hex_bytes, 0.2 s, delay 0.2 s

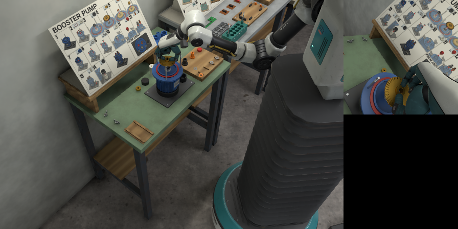R -21 939 1061, 0 100 0, -97 0 24, 8, tips 18 31 106, 18 63 108, 7 45 62, -10 42 56, -22 41 51. Base. Camera 1898, 0 77 63, 100 0 0

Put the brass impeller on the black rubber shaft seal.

80A7F883D800800800FFF800800800800800800800800800800800800800800800800800800
